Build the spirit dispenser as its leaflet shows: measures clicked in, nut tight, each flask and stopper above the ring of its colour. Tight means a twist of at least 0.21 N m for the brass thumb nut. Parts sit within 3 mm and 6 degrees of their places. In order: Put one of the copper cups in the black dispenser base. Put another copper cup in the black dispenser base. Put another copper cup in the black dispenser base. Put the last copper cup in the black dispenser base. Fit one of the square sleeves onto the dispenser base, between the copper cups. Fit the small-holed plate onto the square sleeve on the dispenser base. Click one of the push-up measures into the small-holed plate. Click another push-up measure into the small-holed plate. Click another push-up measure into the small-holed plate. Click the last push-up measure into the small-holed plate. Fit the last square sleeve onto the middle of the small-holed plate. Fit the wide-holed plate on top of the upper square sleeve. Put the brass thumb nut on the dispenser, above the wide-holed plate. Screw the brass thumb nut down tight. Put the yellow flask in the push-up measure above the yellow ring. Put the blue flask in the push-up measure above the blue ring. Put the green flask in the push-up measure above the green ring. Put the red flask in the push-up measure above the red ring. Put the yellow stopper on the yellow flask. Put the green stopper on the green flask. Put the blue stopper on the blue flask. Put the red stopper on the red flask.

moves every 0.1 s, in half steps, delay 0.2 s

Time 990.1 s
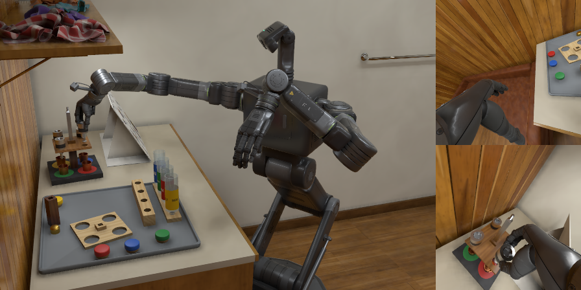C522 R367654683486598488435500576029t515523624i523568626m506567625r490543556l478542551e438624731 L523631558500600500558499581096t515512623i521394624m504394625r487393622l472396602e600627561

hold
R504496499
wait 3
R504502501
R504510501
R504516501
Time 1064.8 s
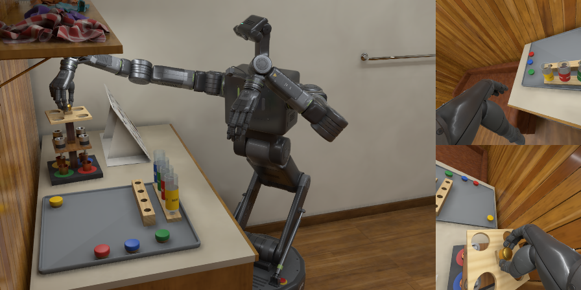C522 R351636688500600500477500403027t515525625i524567625m506567625r490540566l478539560e416616749 L518631609500600500550499587096t515512623i521394624m504394625r487393622l472396602e595627619

Ri500499500m500495500
R504498502502502501500t500510498i499498499m500498499r500500499l501500499
R504498502502506501500t501519495i499494498m499496498r500500497l501500497
R504498502500520500500
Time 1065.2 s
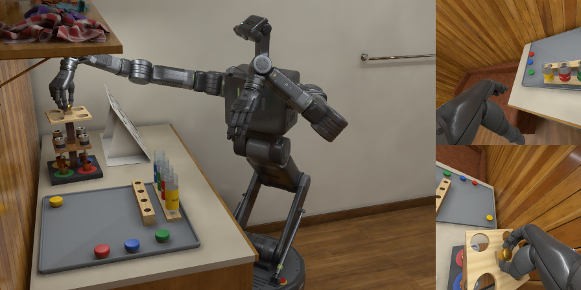C522 R351636688500600500476500403025t515524625i524564626m507564625r490540566l478539560e416616749 L518631609500600501550499587096t515512623i521394624m504394625r487393622l472396602e595627619

R504496502499538502500m500495498r500500497l501500497e495510543
R504496502500564500500t502517495i499492497m500493497r500500497l501501497
R502496501500586500500t502515497i499492498m500494498r500500497
R502498501500598500500t502515496m500493497r500500497l500500498
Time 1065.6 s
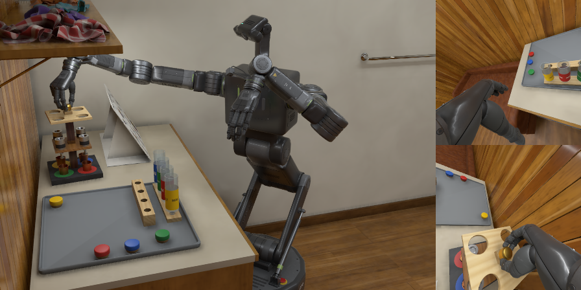C522 R351636689500600500458500409022t515527624i524564625m506565625r490540563l479539556e415617754 L518631609500600500550500587096t515512623i521394624m504394625r487393622l472396602e595627619

R504496500500602500500t502518495i498491497m500492497r500500497l500500498
R503498499500602500500t502520494i498490497m500491497l500500498
R502498501500602500500t502521494i498489497r500501498l500501498e502480454
R502496501500600500500r500501498
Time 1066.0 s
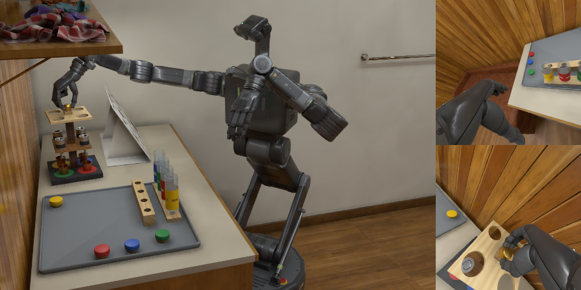C522 R351637688500600500407500463022t515527624i524564625m507565625r490539559l479540553e415618758 L518631609500600501550499587096t515512623i521394624m504394625r487393622l472396602e595627619

R504496502500604500500l500501499
R504498502500602500500
R504496502502598501500t503521493m499491496r500501499l500501499
R504496502502580501500t503519494i498491497m499492496
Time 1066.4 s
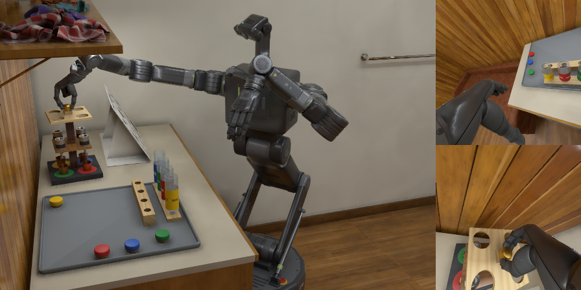C522 R351636688500600499403500523022t515527624i525564625m507565625r490540557l479541552e416614749 L518631609500600500550499587096t515512623i521394624m504394625r487393622l472396602e595627620

R504496502502556501500t504521493i498490496m499491496r499502499
R505496503500530500500
Rt503515496i498493498m500494498
Rr500501499
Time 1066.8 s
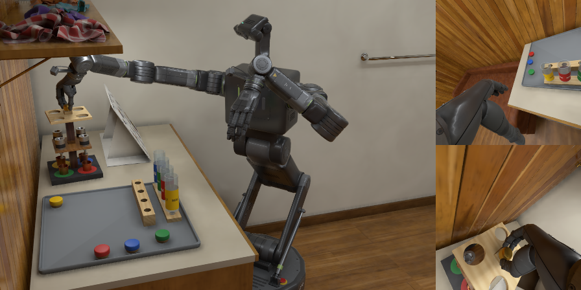C522 R351637688500600500425500567021t515527624i524564625m506564625r490542556l478541551e421611730 L518631609500600501550499587096t515512623i521394624m504394625r487393622l472396602e595627620

R504496502t501514496
Rr500501500
hold
Rt500507499i499496499m500497499
R504496500500498500500t501500500i501500500m500499500
